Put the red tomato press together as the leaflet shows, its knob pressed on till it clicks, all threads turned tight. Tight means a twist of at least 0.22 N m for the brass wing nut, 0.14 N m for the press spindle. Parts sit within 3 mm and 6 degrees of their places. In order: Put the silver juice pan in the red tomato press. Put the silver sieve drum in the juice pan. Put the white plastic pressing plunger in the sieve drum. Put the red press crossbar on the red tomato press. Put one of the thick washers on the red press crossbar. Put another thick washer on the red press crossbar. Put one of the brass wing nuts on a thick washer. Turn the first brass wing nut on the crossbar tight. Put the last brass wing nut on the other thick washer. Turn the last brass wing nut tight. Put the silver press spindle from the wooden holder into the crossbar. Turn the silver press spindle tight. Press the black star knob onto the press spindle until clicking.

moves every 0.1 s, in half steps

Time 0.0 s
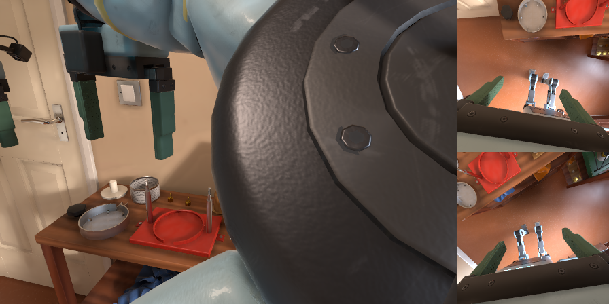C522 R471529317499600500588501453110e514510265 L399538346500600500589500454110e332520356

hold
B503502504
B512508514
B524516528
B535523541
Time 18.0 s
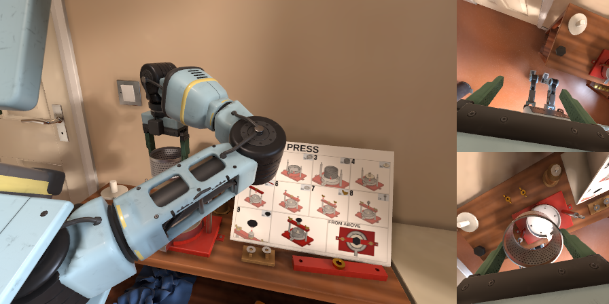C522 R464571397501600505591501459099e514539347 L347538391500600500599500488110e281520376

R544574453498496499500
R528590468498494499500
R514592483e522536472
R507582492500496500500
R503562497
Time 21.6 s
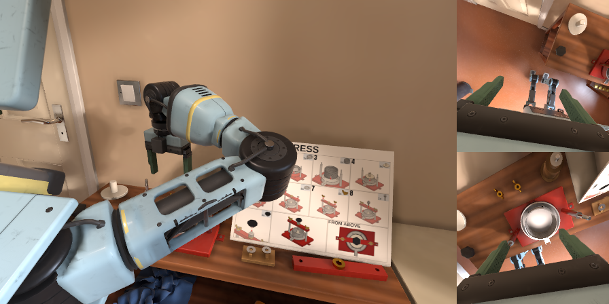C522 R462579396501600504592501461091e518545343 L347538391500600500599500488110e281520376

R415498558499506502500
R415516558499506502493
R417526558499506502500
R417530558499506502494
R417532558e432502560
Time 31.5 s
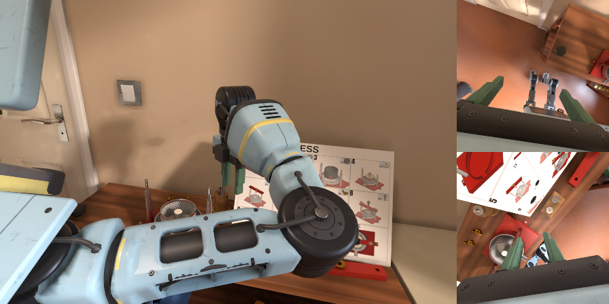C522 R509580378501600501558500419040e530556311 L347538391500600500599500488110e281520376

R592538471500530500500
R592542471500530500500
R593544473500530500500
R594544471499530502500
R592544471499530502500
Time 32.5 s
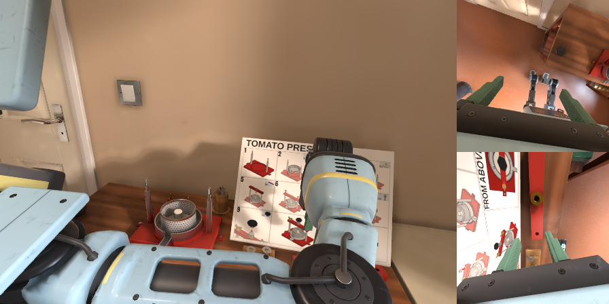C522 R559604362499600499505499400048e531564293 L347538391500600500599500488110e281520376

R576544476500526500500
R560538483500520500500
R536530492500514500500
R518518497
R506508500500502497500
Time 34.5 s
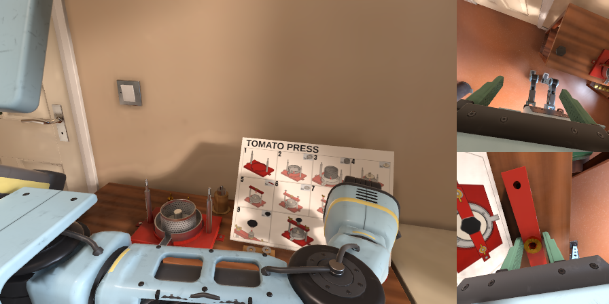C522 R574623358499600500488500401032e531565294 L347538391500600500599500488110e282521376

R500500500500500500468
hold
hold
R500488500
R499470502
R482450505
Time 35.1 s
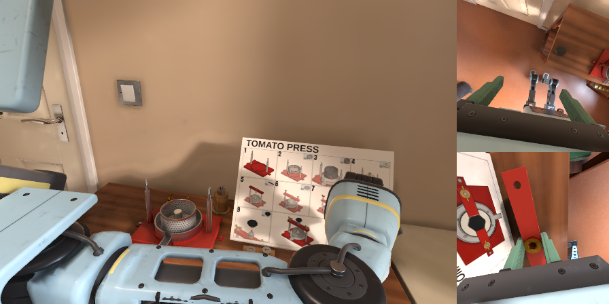C522 R573619358499600500488500401032e531565294 L347538391500600500599500488110e282521376

R451436510
R427436516498502499500
R416442517
R412448519499502502500
R409450522
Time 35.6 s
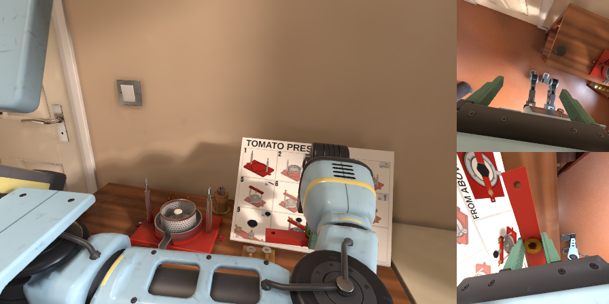C522 R553604363500600499487499401032e531564291 L347538391500600500599500488110e282521376

R408452523500502500500
R406454522500502500500
R405456521
R406456522500502503500
R406456522
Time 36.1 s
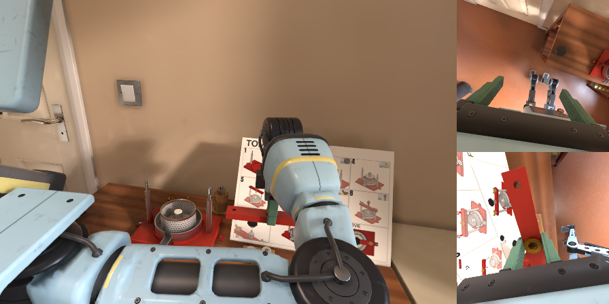C522 R528592369500600500485500401032e531562295 L347538391500600500599500488110e282521376

R405456523500502500500
R406458522500502500500
R405458523499502502500e499482555 Le498500499
R405460523499502502500
R404458522500502500500
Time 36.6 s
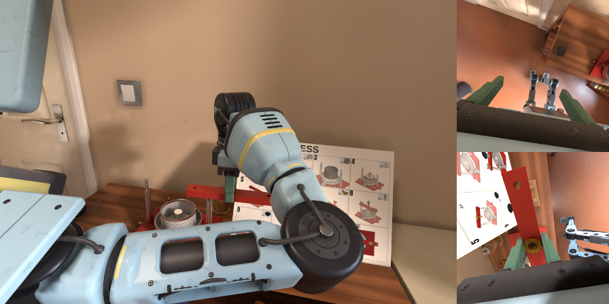C522 R503581375500600499483499401032e531559309 L347538391500600500599500488110e281520376

R404464522
R404464522502502501500
R402466524
R402468524499502502500e474466575
R406476522e469464571
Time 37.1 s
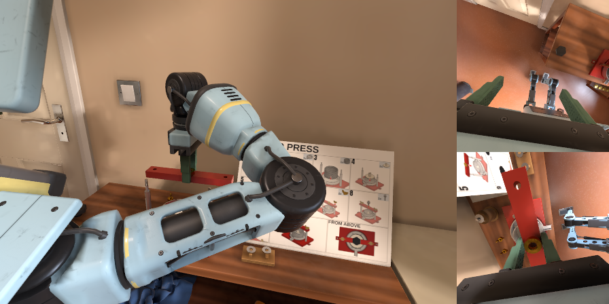C522 R477573381499600499481499402032e526551329 L347538391500600500599500488110e282520376

R413488520500502500500
R433500516
R460512510
R483514504
hold
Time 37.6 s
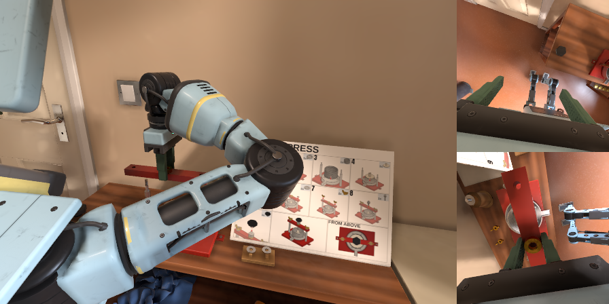C522 R464574384500600499480499402032e520548340 L347538391500600500599500488110e281520376

R500500500
hold
hold
R508506512
R514514523e504502495
R519520530e502496494
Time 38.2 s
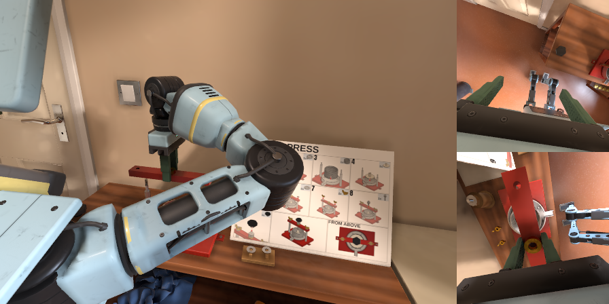C522 R466577387499600499480499402032e521548340 L347538391500600500599500488110e281520376

R519520530502500501500e505500491
R514520520
R506516508
R502514504
R500516500
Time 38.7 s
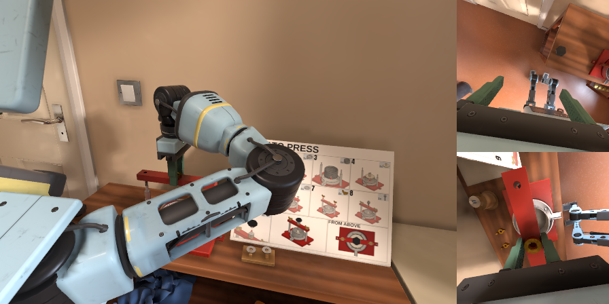C522 R469582391499600500480500402032e521550339 L347538391500600500599500488110e282521376

R498522499
R500528500
R500532500
R498534499
R498526499
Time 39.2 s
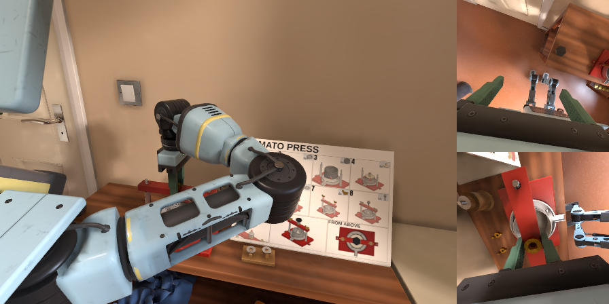C522 R469591391499600500480499402032e522553339 L347538391500600500599500488110e282521376

R500516500
R500508500
hold
hold
R500506500499500502514
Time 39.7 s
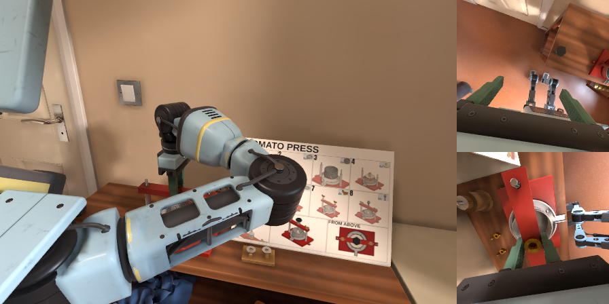C522 R469592391499600500480500402034e523554338 L347538391500600500599500488110e282521376

hold
R500502500
hold
R500496500
R500480500
R500458500500502500500
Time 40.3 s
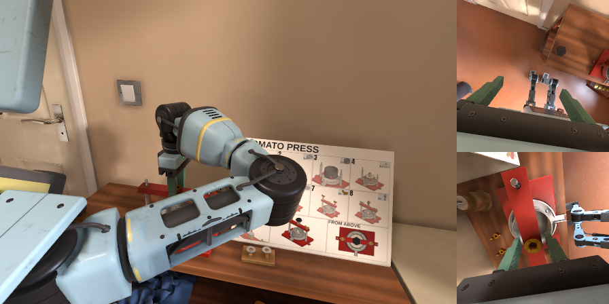C522 R469591391498600499480499402046e522554338 L347538391500600500599500488110e282521376

R505430497500508500500e494468500
R517416493501518498496e494460495
R547436483500530497500
R578470472498542499500
R593502467499548502500
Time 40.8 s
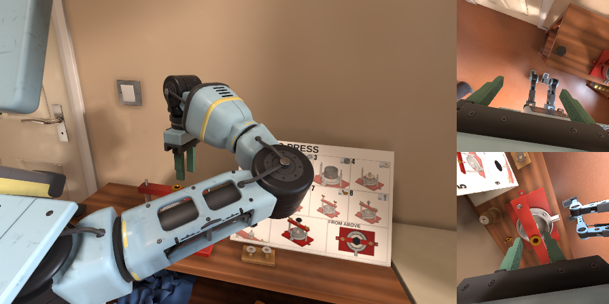C522 R478575387499600500459499409042e524549333 L347538391500600500599500488110e282521376

R594522465500548500495
R594534465498548499500
R591538466498548499500
R590544467498548499500
R589548469498548499492
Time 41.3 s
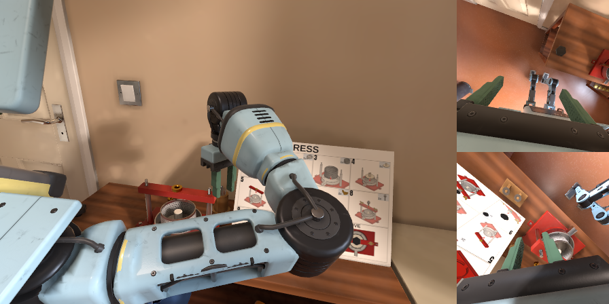C522 R503584378499600499423499436037e530558313 L347538391500600500599500488110e282521376

R587552470498548499500
R582556470500548500500
R575566472500548500500
R568572474498548499500
R553576482498544499500
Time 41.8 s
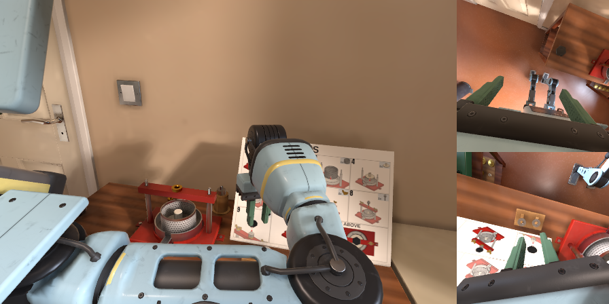C522 R525600370499600498403498476029e531564297 L347538391500600500599500488110e282521376

R535574488500538500500
R519556493501526498500
R507538498501516498500
R500518500500508500500
hold
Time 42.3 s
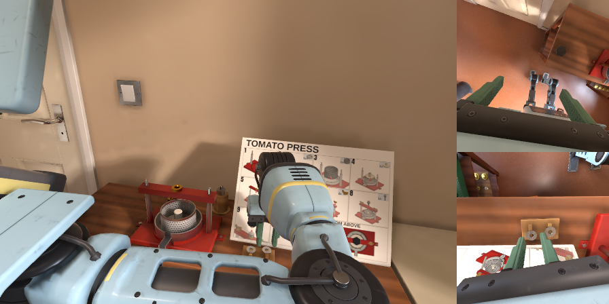C522 R530614368499600498400499498029e531565293 L347538391500600500599500488110e282521376

hold
hold
R503512503501498498500
R506524502
R504526501500500497500
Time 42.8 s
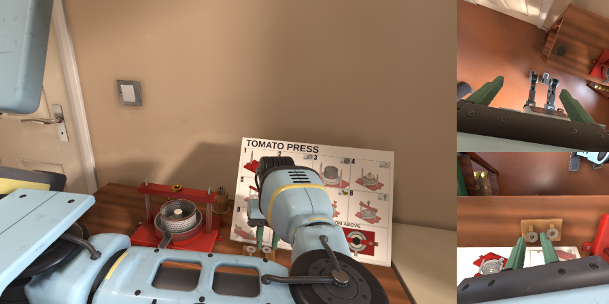C522 R530617368499600499400499498029e531565292 L347538391500600500599500488110e282521376

R503522500
R500512500
hold
hold
R500500500500500500471
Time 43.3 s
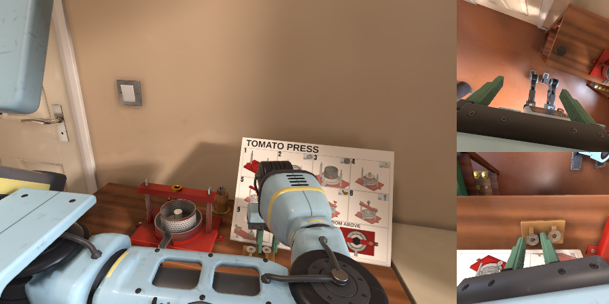C522 R530619368500600499400500498027e531565292 L347538391500600500599500488110e282521376

hold
hold
hold
R500488500
R500468500
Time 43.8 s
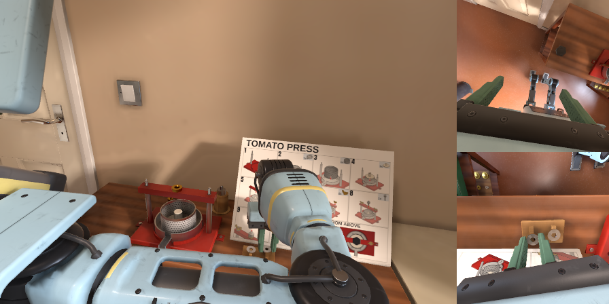C522 R530617368500600499400500498022e531565292 L347538391500600500599500488110e282521376

R488444505
R470424513
R451416523
R438420528
R430424532e500480558
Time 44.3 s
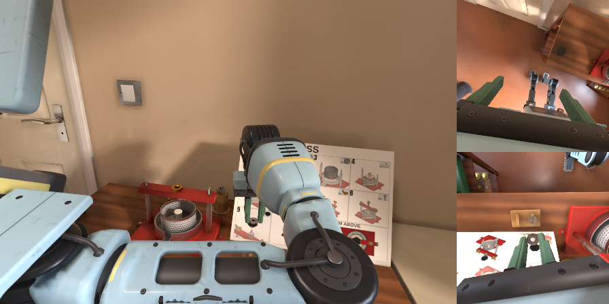C522 R519597374500600499400500498022e531563300 L347538391500600500599500488110e282521376

R427428532e498472560 Le498496499
R426430533
R426430533
R427436535
R433444531502500501500
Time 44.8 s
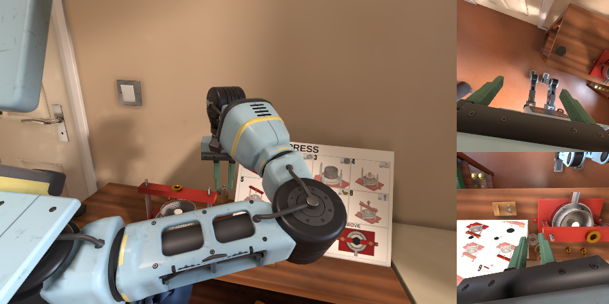C522 R499579383500600499400500498022e529555318 L347538391500600500599500488110e281520376

R442458527
R460478518e488478532
R478492510
R492498503
hold
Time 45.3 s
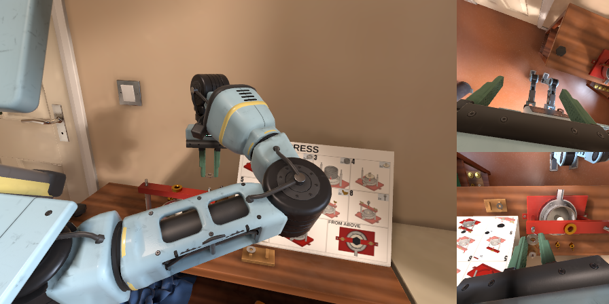C522 R491574386500600499400500498022e527550326 L347538391500600500599500488110e281520376

R500500500
hold
R500508500
R500522500
R500532500
R498534499
R498530499
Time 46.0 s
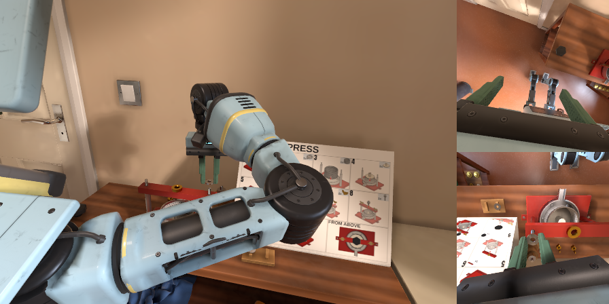C522 R491580386500600499400500498022e527552325 L347538391500600500599500488110e281520376

R500522500
R500520500
R500524500
R500524500
R500518500
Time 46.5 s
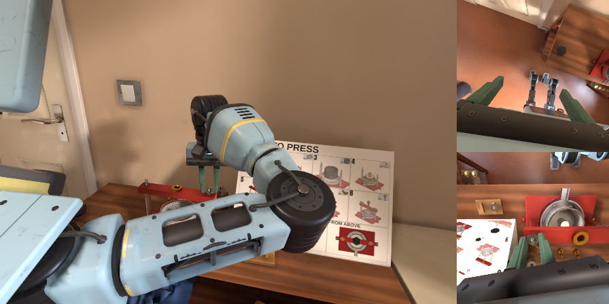C522 R491586386500600499400500498022e528555323 L347538391500600500599500488110e281520376

R500512500
hold
hold
hold
R500500500500500500510
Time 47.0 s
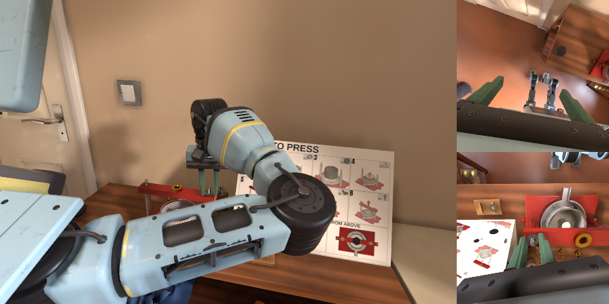C522 R491588386500600499400500498022e528555323 L347538391500600500599500488110e281520376

R500500500500500500509
hold
hold
R500490500
R500470500
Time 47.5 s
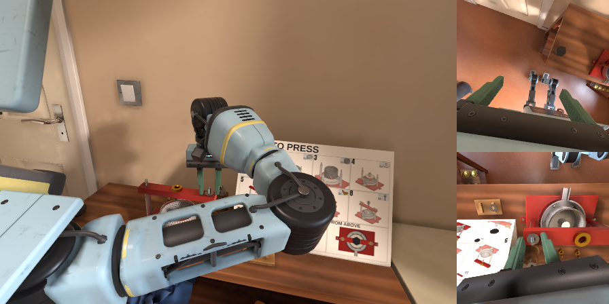C522 R491586386500600499400500498031e528555323 L347538391500600500599500488110e281520376

R504454498500490500500
R512446492500470500500
R522462484500448500500
R533496478500428500500e508506470
R540524476500418500500e511514457
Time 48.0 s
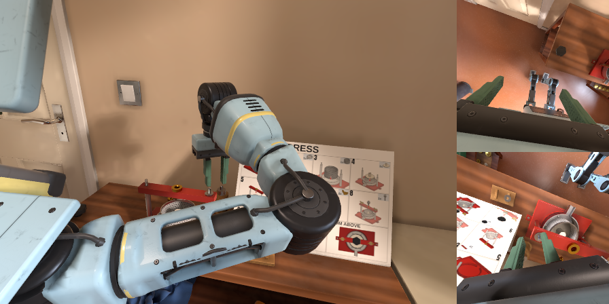C522 R497579383500600500410499456031e529554321 L347538391500600500599500488110e281520376

R540534476500414500500e510518458
R537538479500414500500e508518457
R535538478500414500500
R535538478500414500500
R534540479500414500500
